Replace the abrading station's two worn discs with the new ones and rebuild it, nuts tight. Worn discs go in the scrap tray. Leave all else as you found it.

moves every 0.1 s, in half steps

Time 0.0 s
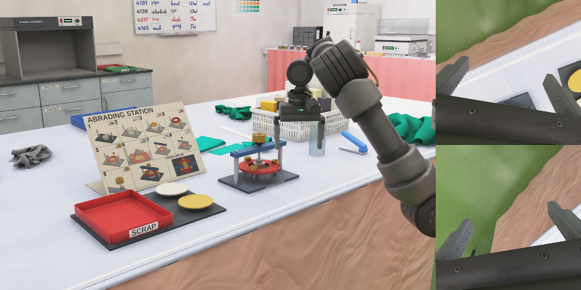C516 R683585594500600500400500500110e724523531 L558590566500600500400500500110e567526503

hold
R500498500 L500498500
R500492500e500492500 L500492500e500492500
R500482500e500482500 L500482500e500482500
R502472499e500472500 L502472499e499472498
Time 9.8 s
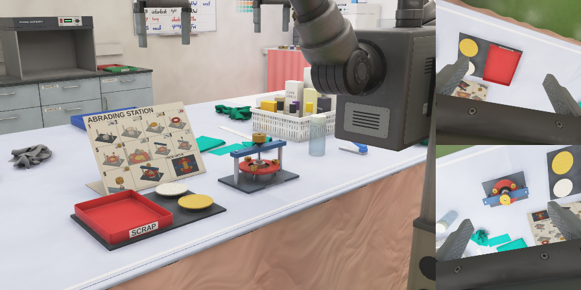C516 R544511627500600499418500442110e617447609 L471513520500600500426500433110e520449480

R502528513497534500500
R504532515497540500500e501504524
R504536515497544500500e501506524
R508540517499548498500e502508529
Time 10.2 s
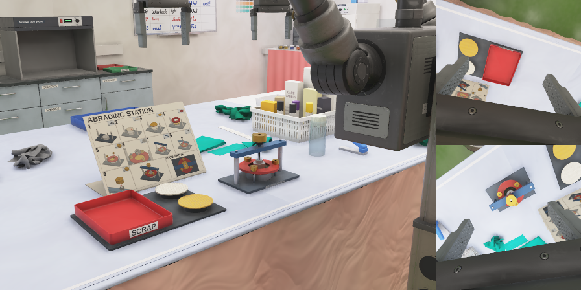C516 R544517630500600497406499466110e616449614 L471513520500600500426500433110e520449480

R508544517498552497500e498512534
R507548520498556497500e499512538
R508552521498560497500e500514540
R513554520498564497500e501516544
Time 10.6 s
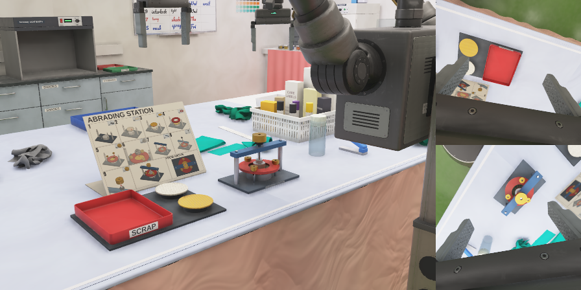C516 R546527633501600495400501504110e616451622 L471513520500600500426500433110e520449480

R516558518496568495500e501520544
R516558518498570494500e501522544
R519562518498574494500e500524547
R520562517500576493500e502524549
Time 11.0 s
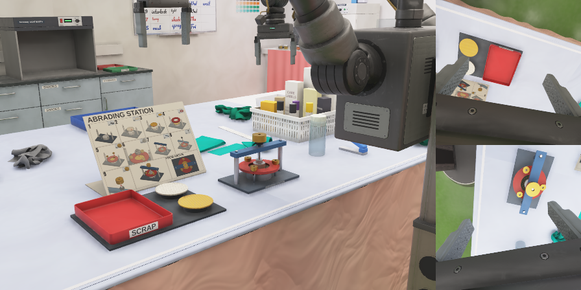C516 R549539637502600493414505551110e616455631 L471513520500600500426500433110e520449480

R525566516500580493500e503528550
R526566515501580492500e503530550
R529568516501582492500e504532552
R530566513501582492500e504534549
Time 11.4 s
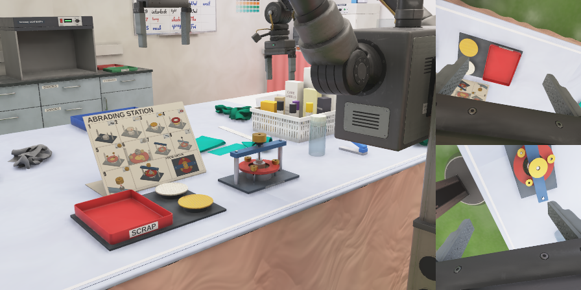C516 R554552640503600492455509589110e617461641 L471513520500600500426500433110e520449480

R532566513503584490500e507536550
R534566512504586492500e507538550
R536564511504586492500
R538562507504584492500
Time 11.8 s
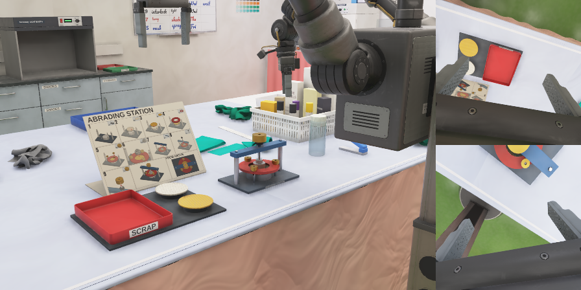C516 R561566643504600492513508599110e618469651 L471513520500600500426500433110e520449480

R539560506504582492500
R539558506506580491500
R539556506507580492500
R538554504506578495500
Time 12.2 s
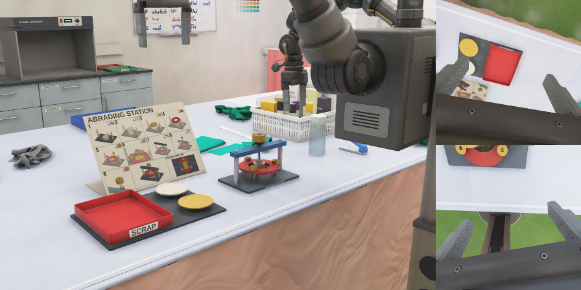C516 R569578644505600493565502576110e620478660 L471513520500600500426500433110e520449480

R540552503506578495500
R540548503506576495500
R538544501506572495500
R537544500505570496500e517544532
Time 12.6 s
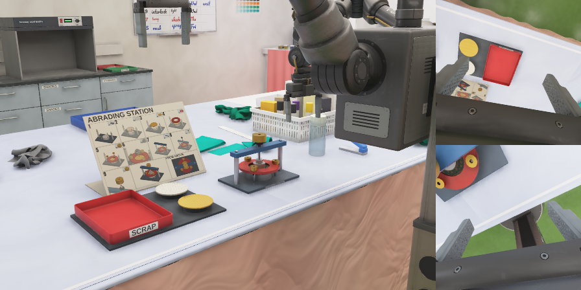C516 R576588644505600495594497533110e623486667 L471513520500600500426500433110e520449480

R537540500506570498500e518546531
R536538501506566498500e517546530
R533534500506562498500
R533532500504560499500
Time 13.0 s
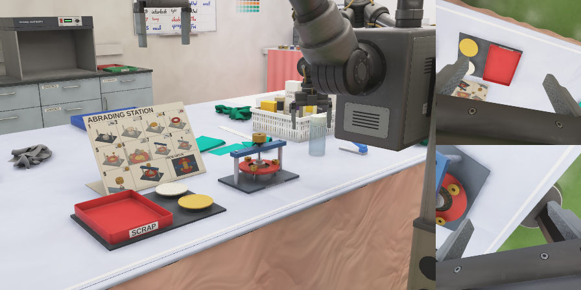C516 R584595644504600496599495487110e627495673 L471513520500600500426500433110e520449480

R529528498506556501500e514534519
R527524500504550502500e520534520
R526524498503548500500e516532518
R524520499503544500500e512528513
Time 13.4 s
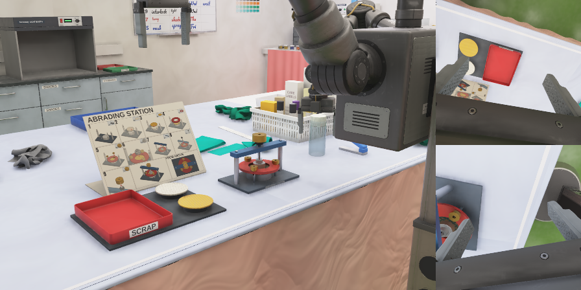C516 R588600644502600498589497455110e631501677 L471513520500600500426500433110e520449480

R520518500503538500500e511524512
R519516498501534502500e512524509
R516514498501530502500e512520509
R514510499501526502500e510516507
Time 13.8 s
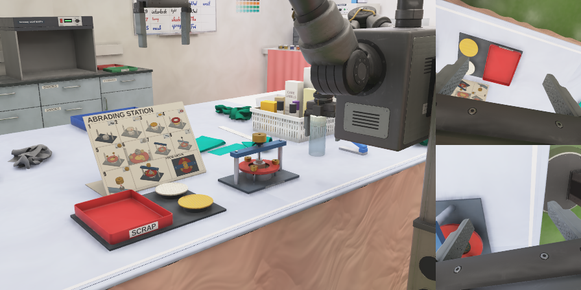C516 R593604644501600499573499431110e633506679 L471513520500600500426500433110e520449480

R512510499501522502500e506516505
R508506501501518502500
R506504501501512502500
R504502499500508500500
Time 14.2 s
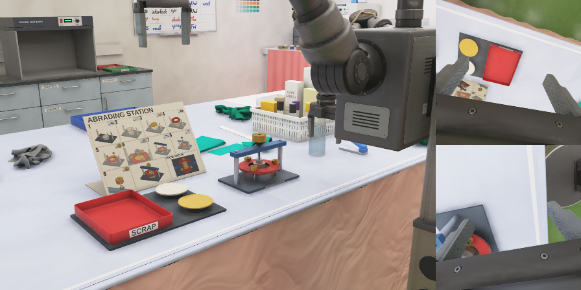C516 R595606644500600500563500422110e635508680 L471513520500600500426500433110e520449480

hold
hold
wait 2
L501500494502500499500
L501502484504500499500
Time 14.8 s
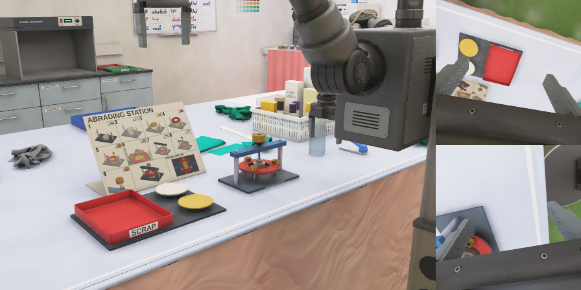C516 R595606644500600500562500421110e635508680 L471513519500600500426500433110e520449480

L501506474507498500500
L502510466509498498500
L503514458510498497500
L505518454513500498500e508526437
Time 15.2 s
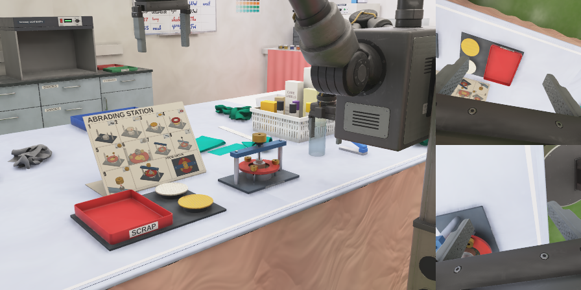C516 R595606644500600500562500421110e635508680 L471515513501600506427505432110e520453471

L508524454516500495500e509532428
L512532453520500493500e506544421
L515540456522502493500e502556416
L514548462522506493500e500566417
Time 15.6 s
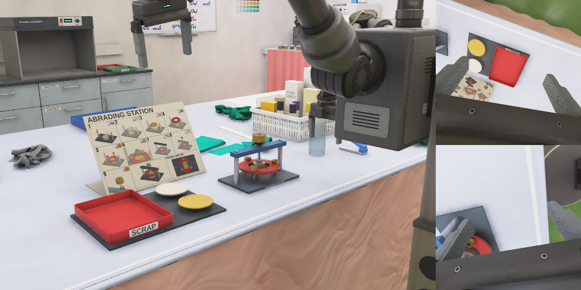C516 R595606644500600500562500421110e635508680 L473521504505598520427517434110e522462455

L517556472525510494500e494576419
L520562487525512494500
L522566503527516492500
L526566518528520491500
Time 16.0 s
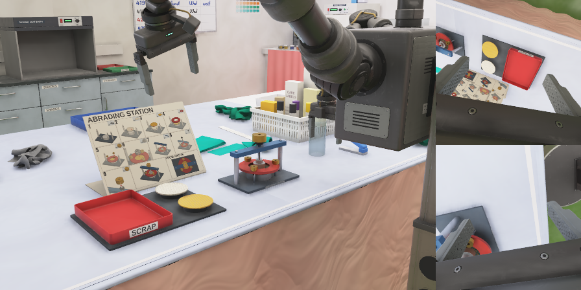C516 R595606644500600500562500421110e635508680 L477533501512592536423532445110e520479439

L528564534530524493500
L530560550529528496500e464606472
L534552565529532498500e456610485
L539544578527536500500e446604505
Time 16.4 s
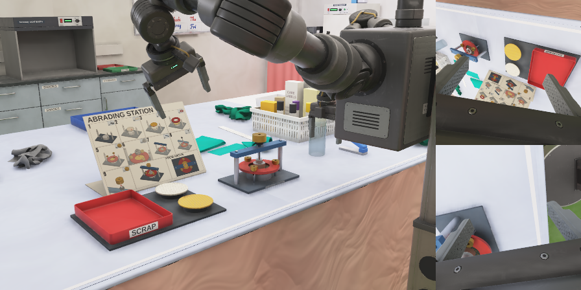C516 R595606644500600500562500421110e635508680 L483546510524583551416544468110e513501433

L543534588527540502500e443596518
L546524591525542506500e441584532
L550514593524542509500e441574544
L553504590521542512500e441556554
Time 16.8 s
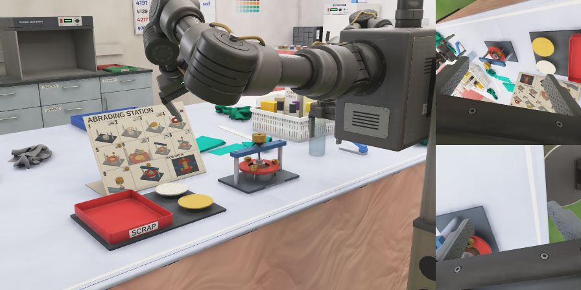C516 R595606644500600500562500421110e635508680 L491551526535575556410544498110e501518439

L556496588520542513500
L557492582518542514500
L556488575515542516500e448518571
L555484564513540518500e454504569
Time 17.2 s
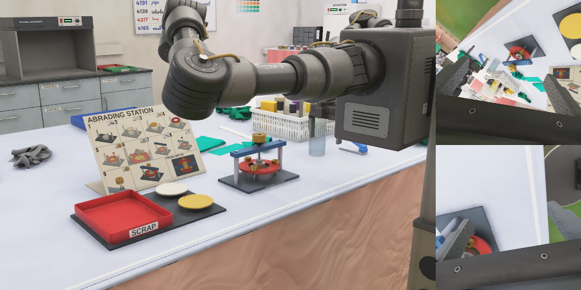C516 R595606644500600500562500421110e635508680 L503550544546572553411532533110e489525452

L555482556512538519500e461488564
L550484547509534518500e466482561
L544484539509530518500e472480553
L538486531508526517500e478482547
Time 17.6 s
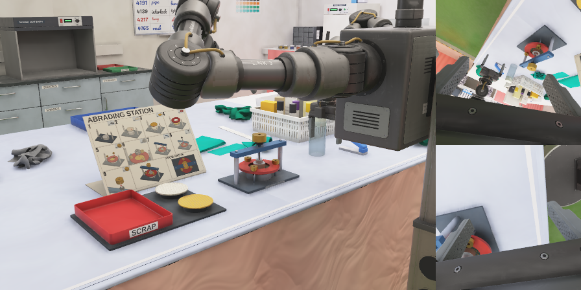C516 R595606644500600500562500421110e634508680 L514547555548575546419518556110e482522465

L534490525504522515500e482478543
L529492518502518513500
L522494513503514510500
L514494509503510508500
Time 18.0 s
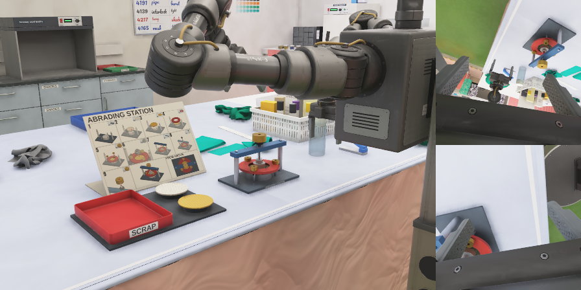C516 R595606644500600500562500421110e635508680 L520545559547578542426509567110e480518473

L508496504
hold
hold
hold
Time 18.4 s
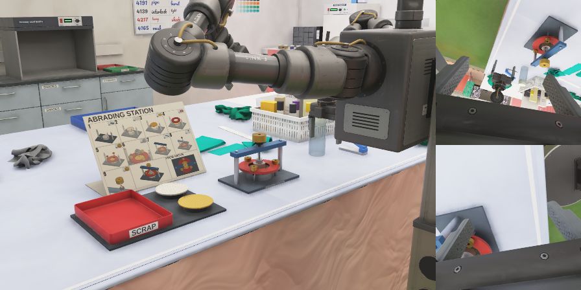C516 R595606644500600500562500421110e635508680 L520545559546578541427507568110e479518474

L501500502
L502500506500502500500
L501500514499504498500
L499500526499506498500e490492530
L502500539499508496500e490488543
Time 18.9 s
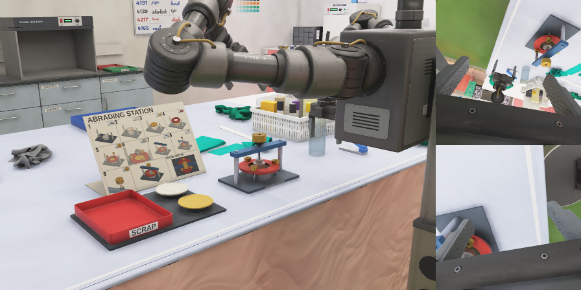C516 R595606644500600500562500421110e635508680 L521545562548578540429508570110e478517478

L506502551499512496500e486486555
L506506561496514495500e483488570
L507508572496514495500e486488588
L511514582495516496500e489486601
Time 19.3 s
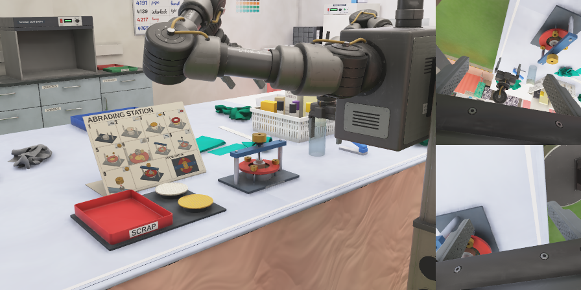C516 R595606644500600500562500421110e634508680 L522546574554577534436512576110e475515492

L514522589495516496500e496486611
L518530597494518499500e502482619
L520538600494518502500e511480624
L524548602492518506500e519484631
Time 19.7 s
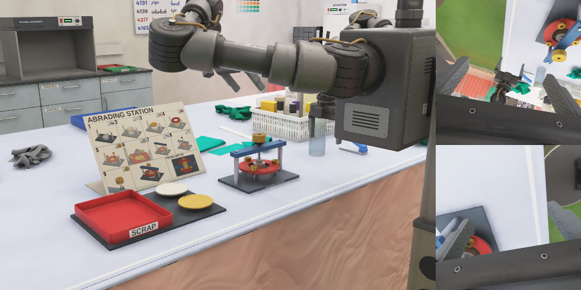C516 R595606644500600500562500421110e634508680 L524550590558577524445516582110e475511515

L527556602492516509500e532486639
L529564601490516513500e541482634
L529570598492516516500e554484635
L527572592493518520500e563482628
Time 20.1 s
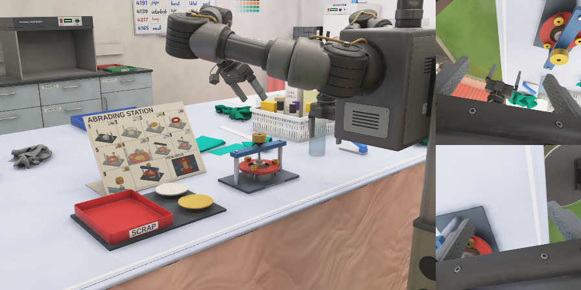C516 R595606644500600500562500421110e634508680 L530564613555583510456519588110e483508543

L523574588494518525500
L518570581496518528500
L518566577497518530500
L513560570500518530500
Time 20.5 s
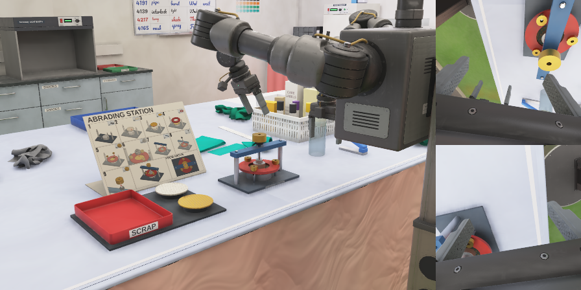C516 R595606644500600500562500421110e634508680 L535578629540592500465515592110e500506567

L509550566501518532500
L506540561504518532500
L505532556504516532500
L503524550504516529500
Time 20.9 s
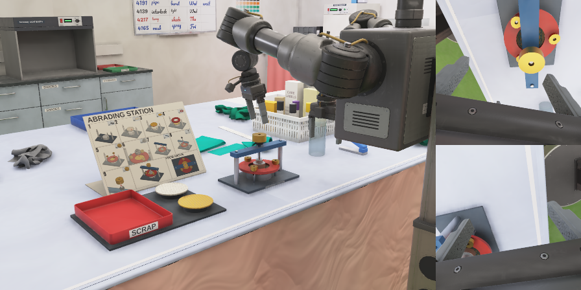C516 R595606644500600500562500421110e634508680 L536586641522597498473509596110e518506582

L504516545504514525500
L502510539504514522500
L503506530504512519500
L502502523504508515500
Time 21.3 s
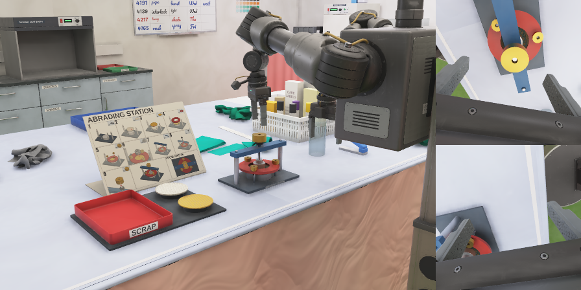C516 R595606644500600500562500421110e634508680 L537589649506600498482503598110e531506590

L502500516503506510500
L502500509
hold
L498500501
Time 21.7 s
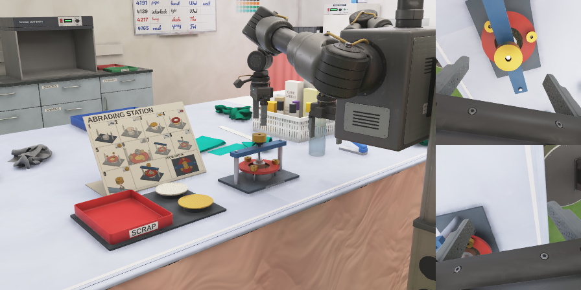C516 R595606644500600500562500421110e635508680 L537590652500600500486500599110e535506591

hold
hold
L503532498500500500464
L503564498
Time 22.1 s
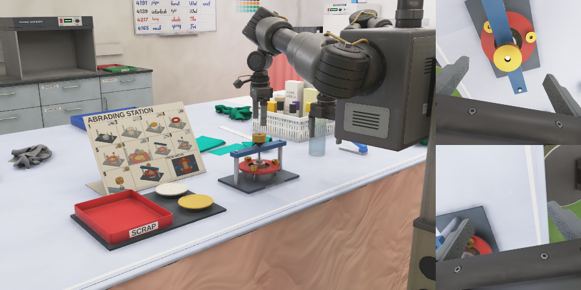C516 R595606644500600500562500421110e635508680 L537591652500600500486500599110e534508591

L500576497
L498564501
L500546500
L502530499
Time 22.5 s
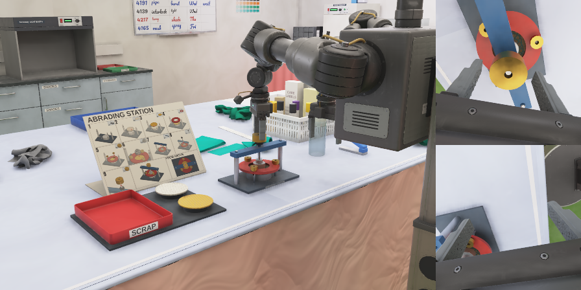C516 R595606644500600500562500421110e635508680 L537604652500600499486501599074e534517593

hold
hold
L499500498
L499500498502500499463
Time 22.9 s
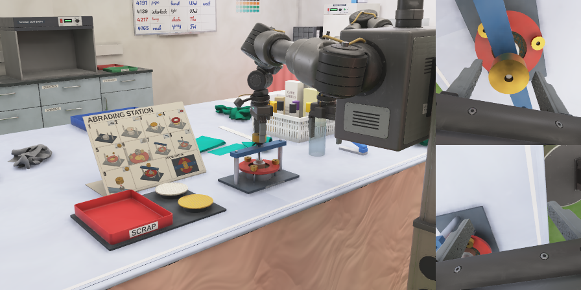C516 R595606644500600500562500421110e635508680 L537606652500600500486500599074e533518593

L500500500
hold
hold
hold
